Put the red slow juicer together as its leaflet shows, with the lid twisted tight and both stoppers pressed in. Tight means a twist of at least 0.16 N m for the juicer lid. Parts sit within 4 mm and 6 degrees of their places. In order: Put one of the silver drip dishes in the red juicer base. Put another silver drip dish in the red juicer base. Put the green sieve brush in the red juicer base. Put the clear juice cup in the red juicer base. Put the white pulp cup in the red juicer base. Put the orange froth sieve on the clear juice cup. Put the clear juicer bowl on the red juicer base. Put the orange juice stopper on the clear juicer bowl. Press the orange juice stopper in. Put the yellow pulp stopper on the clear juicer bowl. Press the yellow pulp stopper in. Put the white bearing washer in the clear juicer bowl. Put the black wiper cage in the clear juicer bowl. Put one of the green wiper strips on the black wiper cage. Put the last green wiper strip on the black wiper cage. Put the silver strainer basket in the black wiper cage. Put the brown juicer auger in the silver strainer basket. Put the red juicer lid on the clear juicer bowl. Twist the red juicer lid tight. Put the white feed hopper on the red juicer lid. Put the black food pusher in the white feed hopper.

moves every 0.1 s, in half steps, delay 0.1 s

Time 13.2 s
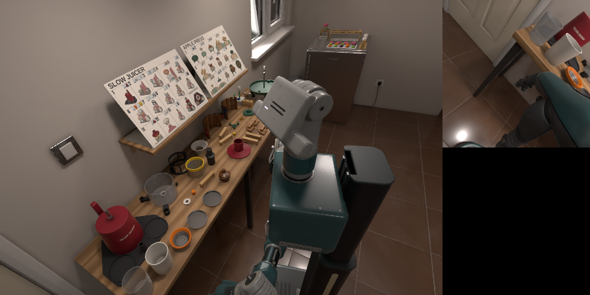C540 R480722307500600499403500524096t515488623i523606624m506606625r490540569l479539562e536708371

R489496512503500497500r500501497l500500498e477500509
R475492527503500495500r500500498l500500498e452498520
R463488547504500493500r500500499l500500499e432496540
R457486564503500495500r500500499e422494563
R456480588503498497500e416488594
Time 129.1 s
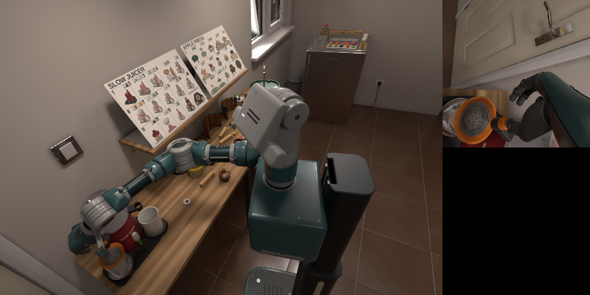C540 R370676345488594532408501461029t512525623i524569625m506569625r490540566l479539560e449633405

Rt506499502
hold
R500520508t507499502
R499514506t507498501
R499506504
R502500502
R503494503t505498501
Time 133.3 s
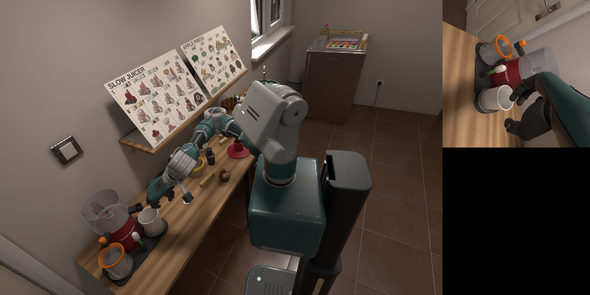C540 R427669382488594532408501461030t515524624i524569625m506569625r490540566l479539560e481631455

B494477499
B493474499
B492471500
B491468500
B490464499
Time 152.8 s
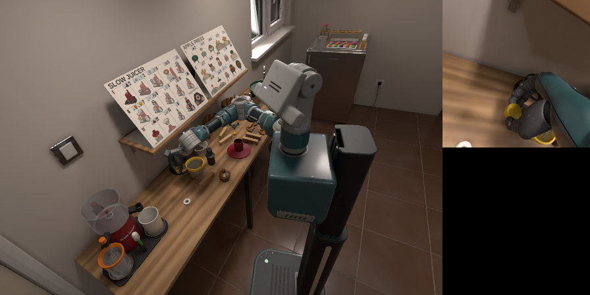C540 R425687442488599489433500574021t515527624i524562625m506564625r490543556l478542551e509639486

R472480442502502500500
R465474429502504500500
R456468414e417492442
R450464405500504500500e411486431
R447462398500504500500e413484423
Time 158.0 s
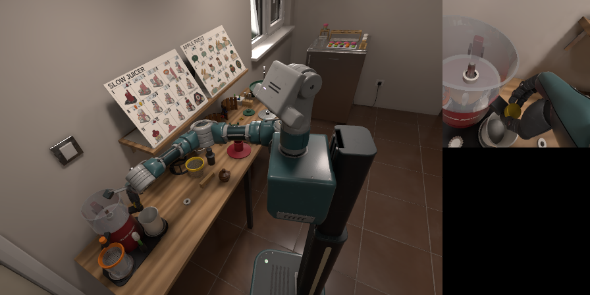C540 R395677387486598489440500580021t515527624i524562625m506564625r490543556l478542551e467636439

R500498498500500500500
hold
R500500498502500500500
hold
R502500498
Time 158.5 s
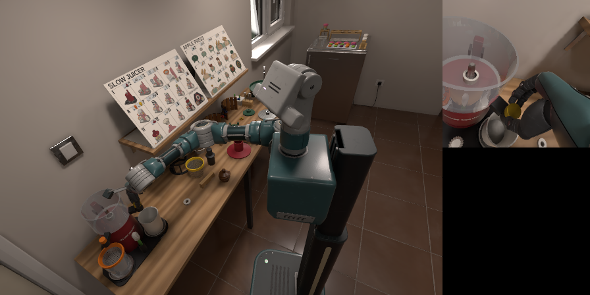C540 R395677387486599490440500580021t516527624i524562625m506564625r490543556l478542551e467636438

Rt500516496i499494499
Rt500510497i499496499m500495498
Rt500502500i500499500m500499500
R502498498t500499500i500501500m500501500
Rt500499500m500501500
Rt500499500i500502500m500502500
Rt500498500i500503500m500503500
Rt500494500i500509500m500507500r500499502l500499501
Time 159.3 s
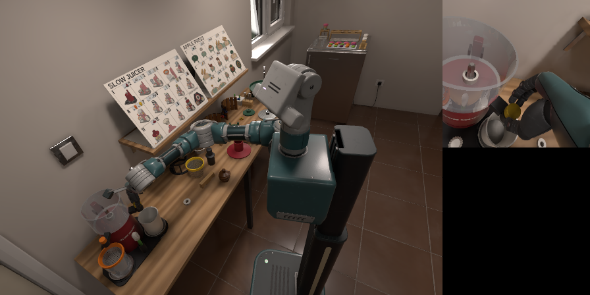C540 R395676387486599490440500580026t515525624i524564626m506566625r490543556l478542551e467636438

Rr500496504l501497503
Rt500497500r500499505l500499504
Rr500499503l500499503
Rt500501500r500501504l500501504
R502494498l501499504
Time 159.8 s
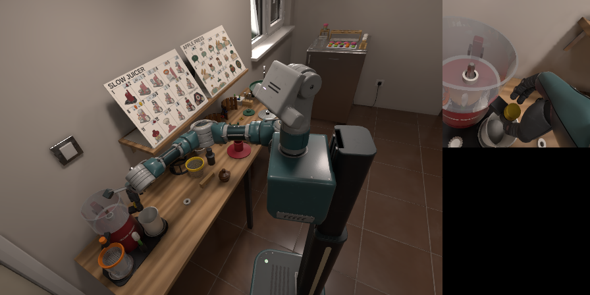C540 R395676388486599490440500580038t515520624i524573626m506573625r490541561l478540555e467636439

R502482498r500501503l501499504
R500472500r500500502
R494474507
R490484516500500498500r500499501
R487492524r500499501
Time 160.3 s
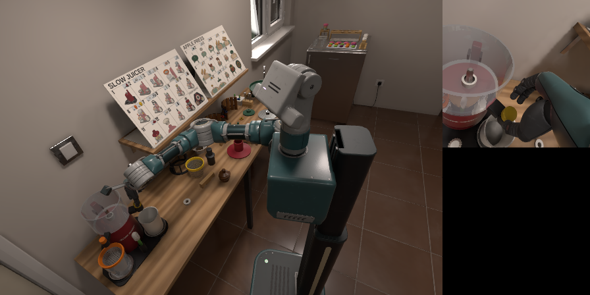C540 R394672389486599490440500580037t515520624i524573626m506573625r490541565l479539560e467634439

R487498524m500501501
R492504517
R496508507
R500506502
hold
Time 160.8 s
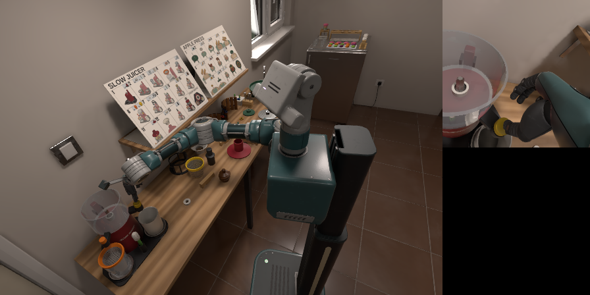C540 R391673393487599490440500580038t515520624i524573626m506574626r490540566l479539560e468634441

hold
R505506497
R506510499
R508512500
R508514500
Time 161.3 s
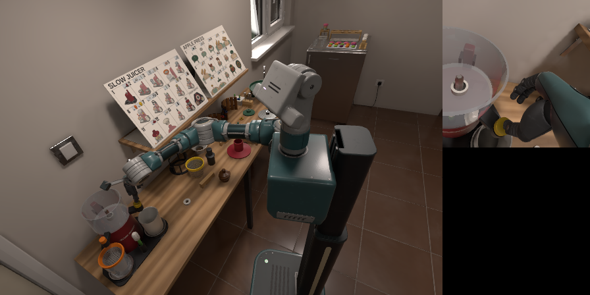C540 R392673394487599490440500580038t516521624i524573626m506574626r490540566l479539560e468635441

R504520499
R502520498t498499500
R500518498
R498522498t499500500
R498526498
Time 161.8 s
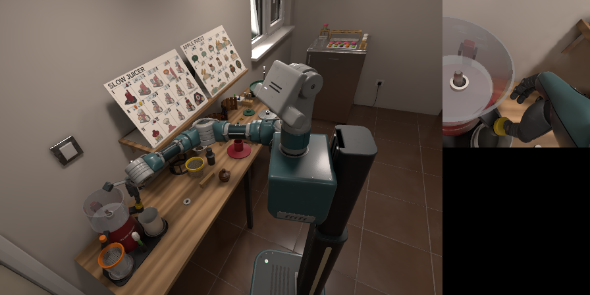C540 R392676394487598489440501580039t515520624i524573626m506574626r490540566l479539560e469636442

R498530498
R498530498
Rt499501501
hold
hold
R500522500
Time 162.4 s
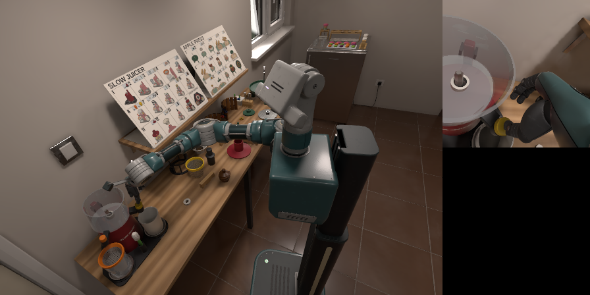C540 R392676394487598488440502580038t515520624i524573626m506574626r490540566l479539560e469637441

R500516500t500501501
R502508500e498492500
R502502498
R500496498
R499490496
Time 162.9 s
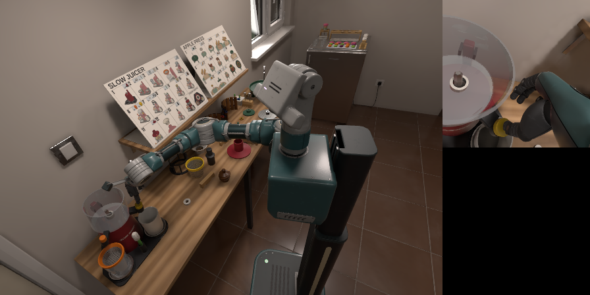C540 R392675394488599489440502580039t515519625i524573626m506574626r490540566l479539560e468635442

R497484495
R497482495t500502500
R499482496
R500482498
R502486498t500499499
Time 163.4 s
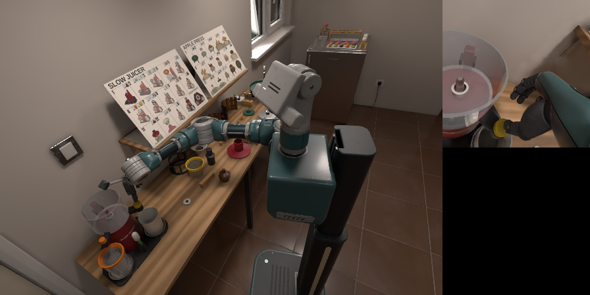C540 R391671393487599490440501580037t515521625i524573626m506574626r490540566l479539560e468633441

hold
hold
hold
R504484499502496498500
R511472505502490498500t500498500i500503499m500502499
R531492517505482497500
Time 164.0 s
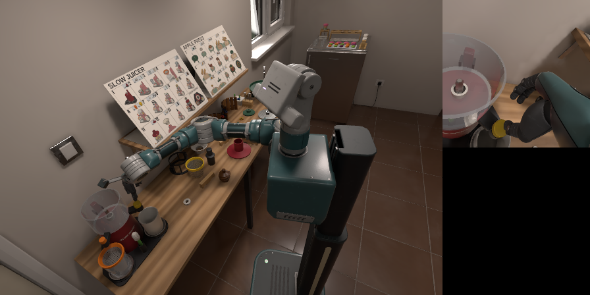C540 R391669394488599490439500579038t515520624i524573626m506574626r490540566l479539560e468631442

R552530532505476495500t500498500i500502500m500502500
R568564544507474495500t500497500i500502500m500503500
R577584550507474495500i500502500e555538584
R579594550508474493500i500502500e562538581
R579594550506474493500e567538576
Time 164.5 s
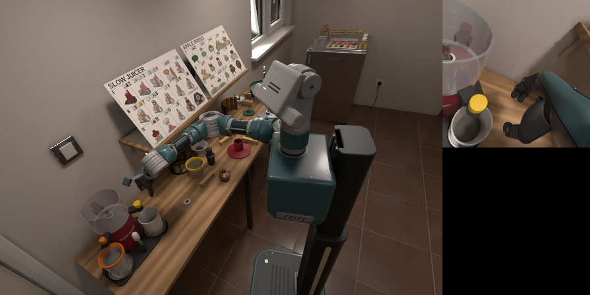C540 R406681404493600494424498564046t515517624i524577625m506578625r490540566l479539560e480639461

R577594548506474493500e571538569
R575596550507474495500e574536564
R570594546507474495500e571526557
R565590541505476495500
R549576529505480495500
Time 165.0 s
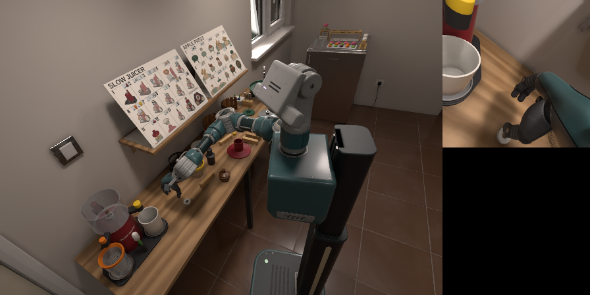C540 R425705417498600498411499545047t515516624i524578625m506578625r490540566l479539560e497647476

R533562518505484497500
R517546508502488498500
R509534504502492498500
R504520501
hold
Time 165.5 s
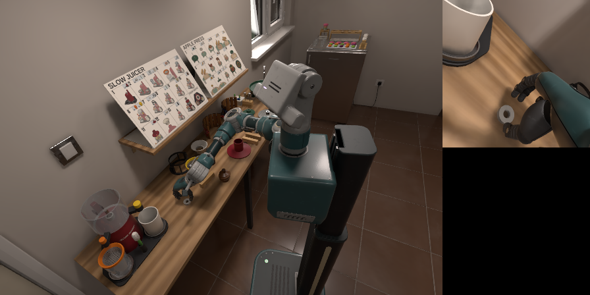C540 R432719421501600501406500534047t515516624i524578625m506578625r490540566l479539560e503651479

hold
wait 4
R499498496
hold
R500498498
hold
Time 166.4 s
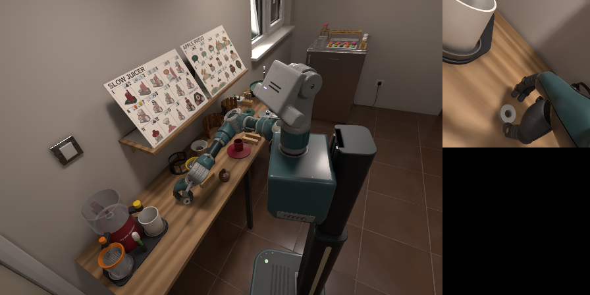C540 R431719421501600501406500534047t515516624i524578625m506578625r490540566l479539560e502651478

hold
R502504500
R502508502498500500500
R502510502
R502510500
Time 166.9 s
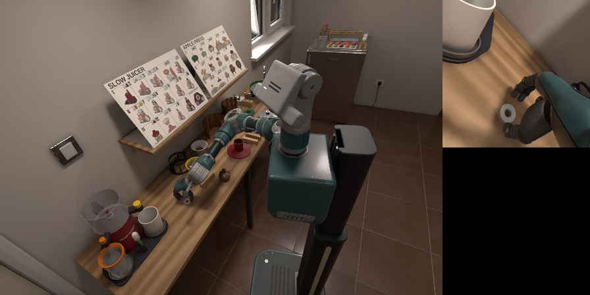C540 R431720422501600500406501534047t515516624i524578625m506578625r490540566l479539560e503651479

R502510500
R500512498
R500510498
R500512498
R502510498
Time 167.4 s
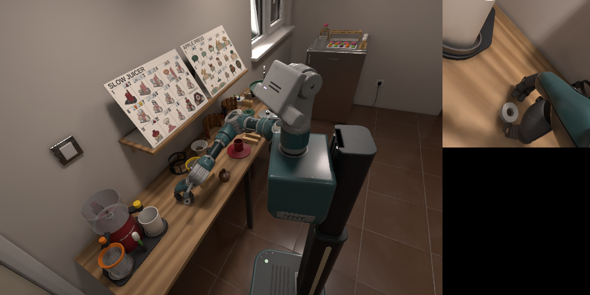C540 R431723422501600500406501534047t515516624i524578625m506578625r490540566l479539560e503653478

R502510498
hold
R500502498
hold
hold
hold
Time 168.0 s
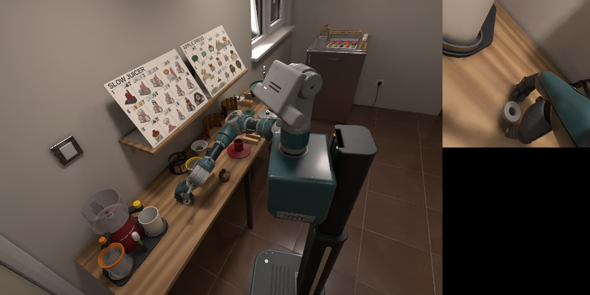C540 R431724422501600500406501534047t515516624i524578625m506578625r490540566l479539560e503654478

hold
R502502498
Re498494502
R500498498e500500500
hold
hold
R502500498
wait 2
Rt500502500i500498500m500499500
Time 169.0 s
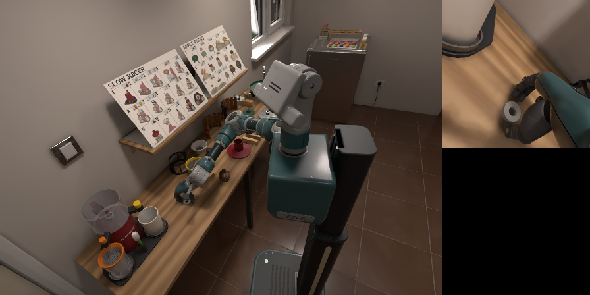C540 R431724422501600500406501534046t515516624i524578625m506578625r490540566l479539560e504654478

Rt500505500i500495500m500495500
hold
Rt500504500i500495500m500495500
Rt500504500i500496500m500495500
Ri500496500
Rt500504500i500495500m500496500
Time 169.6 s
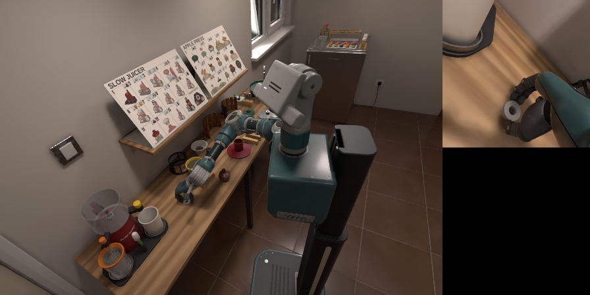C540 R432724422501600500406501534033t515522624i524571625m506570625r490540566l479539560e504654478

Rt500504500i500496500m500496500
Rt500504500i500495500m500495500
Rt500501500i499500500m499500500
Rt501506499i499498499m500499499l500500499
Rt501512497i499496498m500497498r500500497l500500498
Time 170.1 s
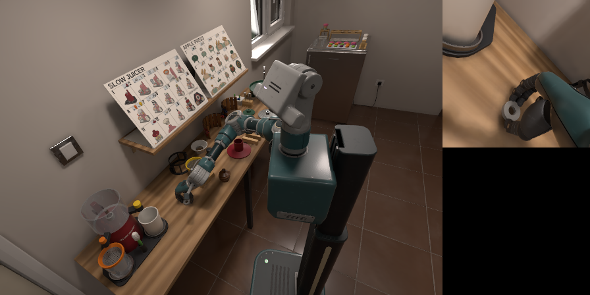C540 R431724422501600500406501534030t515523625i524568625m506567625r490540566l479539559e504654478

Rt501516496i499493498m500494498l501500497
Rt501514497r500500497
Ri499492499m500494498r500500497l501501497
hold
Rr500500497l500500498
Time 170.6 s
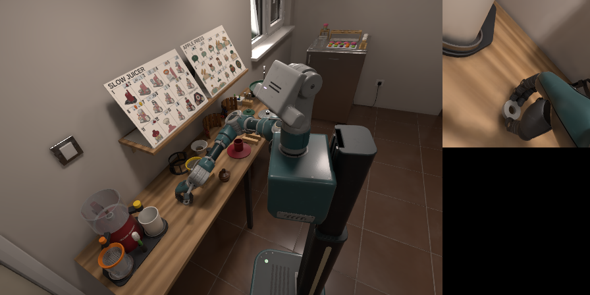C540 R431724422501600500406501534027t515525624i524568625m506566625r490540561l479540555e504654478

Rr500500497l500500498
R503490497
R503480497i499493498r500501498l500501498
R499464496
R495452495500498500500
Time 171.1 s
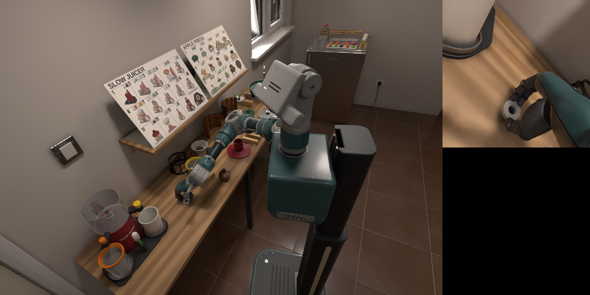C540 R432721422501600500406501534027t515525624i524567625m506566625r490541558l479540552e504652479

R483434486r499501499l500501499
R469420475500498500500e467464491
R453408463500498500500e453458481
R444402457500496500500r500501499e445456471
R439400454
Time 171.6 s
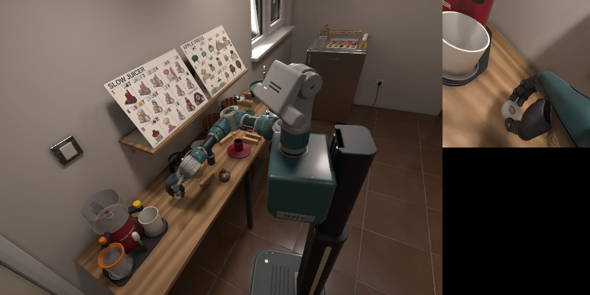C540 R422701416501600500405501532027t515525624i524567625m506566625r490542556l478541551e495644475

R439400454500498500500
R437402451500498500500
R437402451
R435402451500496502500e448450447
R435404453e450446442
